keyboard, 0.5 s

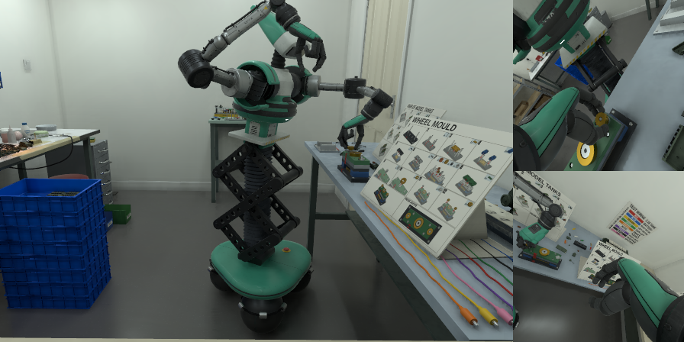R 167 -39 1137, 1 100 0, 97 -1 -25, 24, tips 15 27 125, 23 66 126, 6 67 125, -10 40 66, -21 39 59. L 395 259 1378, 0 100 -2, 88 -1 -47, 23, tips 17 -28 124, 24 -65 125, 7 -66 125, -11 -42 56, -22 -42 51. Base. Camera 1164, 0 26 97, 100 -2 0

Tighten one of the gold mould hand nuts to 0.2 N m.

R> x1 L> d1 q47 z7 thumb 0 5 0 index 0 -4 0 middle 0 -3 0
